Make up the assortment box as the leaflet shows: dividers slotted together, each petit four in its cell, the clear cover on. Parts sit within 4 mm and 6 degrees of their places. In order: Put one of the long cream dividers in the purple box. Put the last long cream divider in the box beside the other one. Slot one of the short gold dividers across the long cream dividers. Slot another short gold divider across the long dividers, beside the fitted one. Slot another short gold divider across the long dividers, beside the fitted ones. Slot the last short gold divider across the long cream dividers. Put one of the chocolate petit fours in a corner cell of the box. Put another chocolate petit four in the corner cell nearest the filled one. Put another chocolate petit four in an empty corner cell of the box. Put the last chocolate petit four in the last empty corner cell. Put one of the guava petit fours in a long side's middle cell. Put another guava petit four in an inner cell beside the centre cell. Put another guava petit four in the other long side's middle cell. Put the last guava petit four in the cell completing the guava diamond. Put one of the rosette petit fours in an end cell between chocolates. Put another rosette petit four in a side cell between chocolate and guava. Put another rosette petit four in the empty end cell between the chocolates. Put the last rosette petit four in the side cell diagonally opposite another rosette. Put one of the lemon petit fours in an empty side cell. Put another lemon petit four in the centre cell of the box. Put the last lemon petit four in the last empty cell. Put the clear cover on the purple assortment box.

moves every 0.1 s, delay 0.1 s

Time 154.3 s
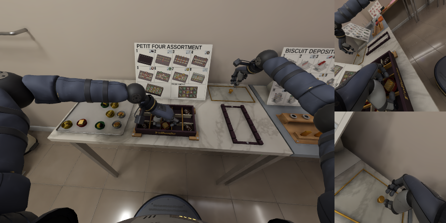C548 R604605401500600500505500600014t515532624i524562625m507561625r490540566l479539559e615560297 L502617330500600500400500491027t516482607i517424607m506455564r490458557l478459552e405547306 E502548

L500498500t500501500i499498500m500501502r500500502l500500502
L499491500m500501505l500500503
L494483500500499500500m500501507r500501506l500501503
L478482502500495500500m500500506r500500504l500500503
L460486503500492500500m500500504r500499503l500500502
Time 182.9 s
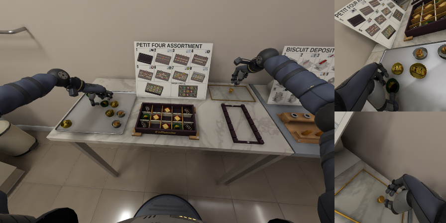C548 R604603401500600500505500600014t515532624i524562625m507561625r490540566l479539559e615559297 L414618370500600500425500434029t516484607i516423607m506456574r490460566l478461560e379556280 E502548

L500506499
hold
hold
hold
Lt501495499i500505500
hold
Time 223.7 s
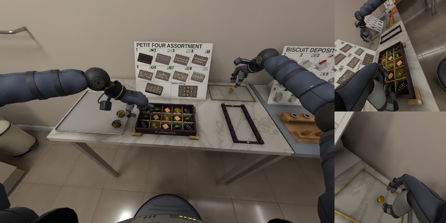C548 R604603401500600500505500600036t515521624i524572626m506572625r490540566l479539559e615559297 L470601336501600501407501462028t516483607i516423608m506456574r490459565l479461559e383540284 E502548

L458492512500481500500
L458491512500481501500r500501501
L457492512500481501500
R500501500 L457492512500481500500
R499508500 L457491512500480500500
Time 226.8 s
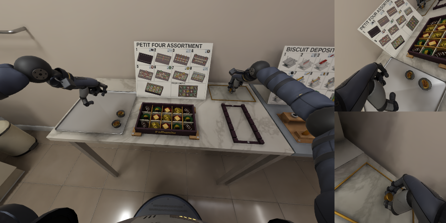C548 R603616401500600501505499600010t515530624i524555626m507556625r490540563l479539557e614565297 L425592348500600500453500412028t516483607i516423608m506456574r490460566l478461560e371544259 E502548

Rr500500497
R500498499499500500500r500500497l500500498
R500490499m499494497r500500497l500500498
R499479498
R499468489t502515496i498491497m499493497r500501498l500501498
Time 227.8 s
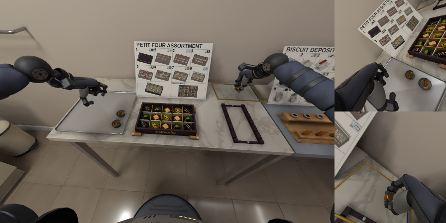C548 R602602380501600500506499600009t515531624i524555625m507556625r490541557l478541551e630559280 L425592348500600500453500412028t516483607i516423608m506456574r490460566l478461560e370544259 E502548

R496498444r500501499e525495455
R494498444
R489497446
R481498450
R468498459
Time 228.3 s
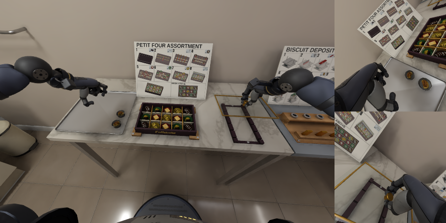C548 R598601352500600501506499600009t515531624i524555625m507556625r490542556l478541551e640557259 L425592348500600500453500412028t516483607i516423608m506456574r490460566l478461560e370544260 E502548

R456499470
R448499484
R445500495
R444500500e482503543
R444500501e479501545
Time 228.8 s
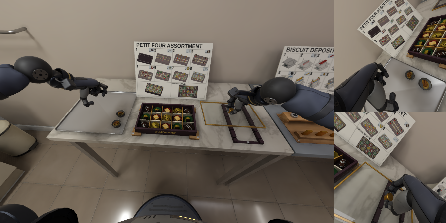C548 R572601343500600500506500600009t515531624i524555625m507556625r490542556l478541551e636559270 L425593348500600500453500412028t516483607i516423608m506456574r490460566l478461560e371544259 E502548

R444499501500499500500
R445499501
R445498502
R445499501
R444499501e458502540
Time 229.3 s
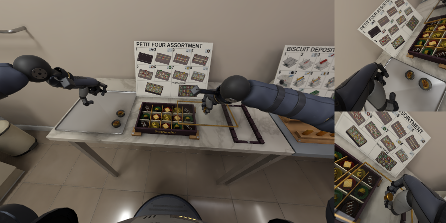C548 R542600343500600500505500600009t515531624i524555625m507556625r490542556l478541551e618560294 L425592348500600500453500412028t516483607i516423608m506456574r490460566l478461560e371544259 E502548

R444499501e454500537
R445499501e452499533
R446500501e450499529
R448499502e451501524
R453500501e457501518
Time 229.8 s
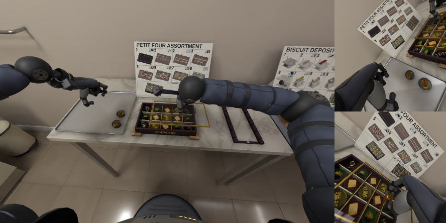C548 R513601344501600500505500600009t515531624i524555625m507556625r490542556l478541551e592561311 L425592348500600500453500412028t516483607i516423608m506456574r490460566l478461560e371544259 E502548

R466503500e469502511
R480506500501500501500e480501506
R492504500e493502502
hold
hold
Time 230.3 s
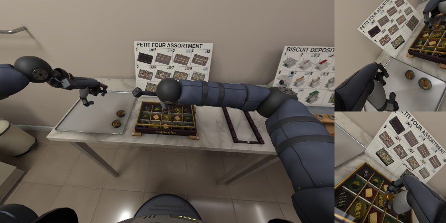C548 R503603344500600500505500600009t515531624i524555625m507556625r490542556l478541551e583561314 L425592348500600500453500412028t516483607i516423608m506456574r490460566l478461560e371544259 E502548

L500500499
hold
R500501499500501499500
R500502499500502499500
R500502499500502499500
R499502499500502499500
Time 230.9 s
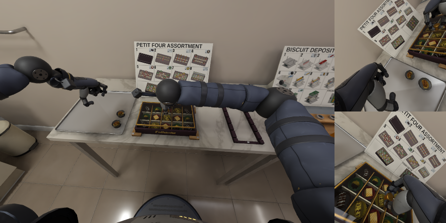C548 R503603344501600500507500600009t515531624i524555625m507556625r490542556l478541551e582562314 L425592348500600500453500412028t516483607i516423608m506456574r490460566l478461560e371544259 E502548

R499504499t503518494m499490495r500501500
R500506499
R503504500
R504502500500500499500
R503501500500500498500
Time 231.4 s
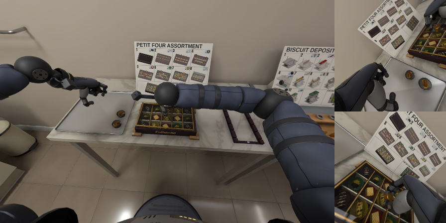C548 R503606343502600500508499600009t516531624i524555625m507556625r490543556l478541551e582563314 L425592348500600500453500412028t516483607i516423608m506456574r490460566l478461560e371544259 E502548

R500501500499500497500
R500501502
R500501504
R500501502502500500500
R500502499504500500500
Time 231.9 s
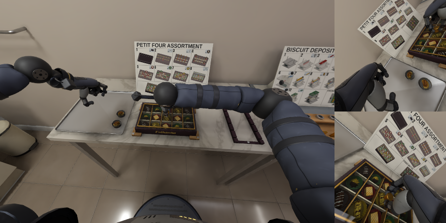C548 R503607344505600500508500600009t516531624i524555625m507556625r490543556l478541551e580563314 L425592348500600500453500412028t516483607i516423608m506456574r490460566l478461560e371544259 E502548

R500503498504500500500
R499503498503500500500
hold
R500501499
hold
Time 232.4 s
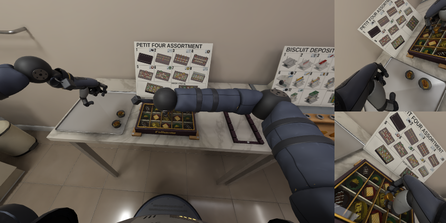C548 R503608344505600505508495600009t515531624i524555625m507556625r490543556l478541551e580564314 L425592348500600500453500412028t516483607i516423608m506456574r490460566l478461560e371544259 E502548

hold
R500499500
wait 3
R500500500t502511497i498492497m499494497
Rt500502500i500499500m500499500
Rt500499500i500501500m500501500
Rt500497500i500502500m500503500
Rt500497500i500503500m500504500
Rt500494500i500508500m500509500r500499501l500499501
Rt500485500i499517499m500516499r500498504l501498503
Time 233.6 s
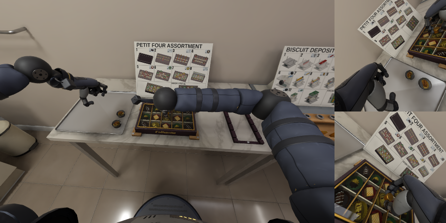C548 R503608344505600505508495600018t515528624i525561626m507561626r490543556l478541551e580564314 L425592348500600500453500412028t516483607i516423608m506456574r490460566l478461560e371544259 E502548

Rt500483500i499514499r500499503l500498505
Rt500485500m500508500r500499506
Rt500490500i500502500r500499505l500500502
Rr500499505l501500502
Rt500498500m499500500r500500502
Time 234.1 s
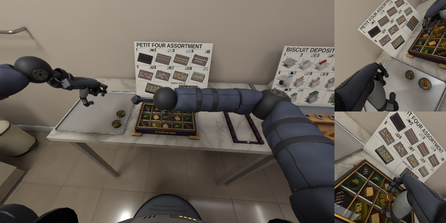C548 R503608344505600505508495600050t515510624i524574625m507575625r490540564l478539556e580564314 L425592348500600500453500412028t516483607i516423608m506456574r490460566l478461560e371544259 E502548

R500497499r500500502l500500502
R500489499t500501500l500500502
R504479499t500505501
R512468499500498500500t500509500
R524466498500496500500t500508500
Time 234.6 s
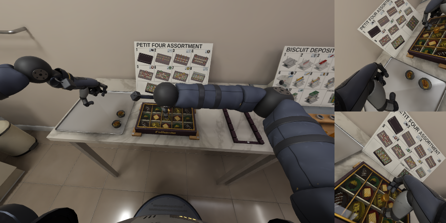C548 R505600344505600505507495600046t515514624i524574625m506575625r490540566l479539559e583560314 L425592348500600500453500412028t516483607i516423608m506456574r490460566l478461560e371544259 E502548

R540479497500493501500t500505500e546488484
R551493497499491501500 Le500500500
R556498496498490501500
R556499496498490501500e558501462
R555497497499491501500e556497456
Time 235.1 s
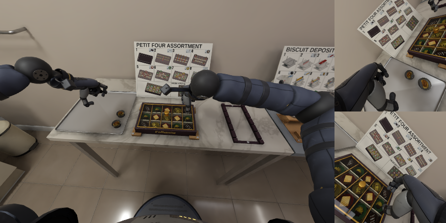C548 R530594342502600504491497600041t515519624i524574625m506575625r490540566l479539559e611557300 L425592348500600500453500412028t516483607i516423608m506456574r490460566l478461560e370544259 E502548

R555498496499491500500
R555498496499490500500
R555499496498490501500
R555498496498491501500
R554498496499491501500
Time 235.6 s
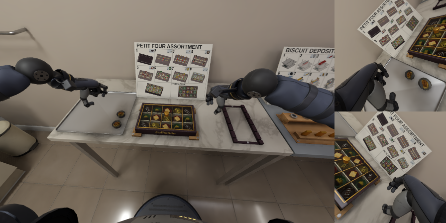C548 R560594341501600502474499597041t515519624i524574625m506575625r490540566l479539559e634558274 L425593348500600500453500412028t516483607i516423608m506456574r490460566l478461560e370545259 E502548

R550498497499491500500
R543498497499492500500
R532499498499495500500
R520500499499497500500
R508500500
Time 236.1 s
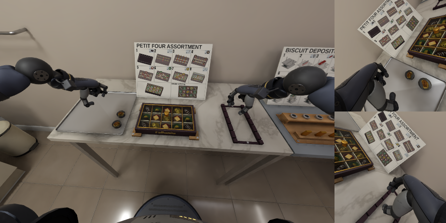C548 R580593340500600500463500593041t515519624i524574625m506575625r490540566l479539559e641556257 L425593348500600500453500412028t516483607i516423608m506456574r490460566l478461560e370545259 E502548

hold
hold
hold
hold
hold
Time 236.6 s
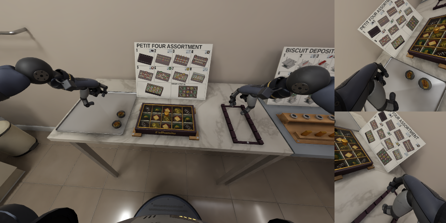C548 R580593340500600500462500593041t515519624i524574625m506575625r490540566l479539559e641556257 L425593348500600500453500412028t516483607i516423608m506456574r490460566l478461560e371545259 E502548

hold
hold
hold
hold
hold
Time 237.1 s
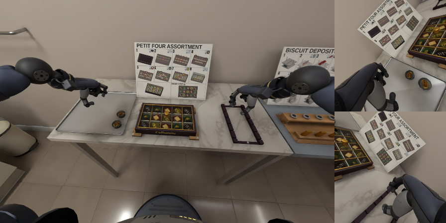C548 R580593340500600500462500593041t515519624i524574625m506575625r490540566l479539559e641556257 L425593348500600500453500412028t516483607i516423608m506456574r490460566l478461560e371545259 E502548

done
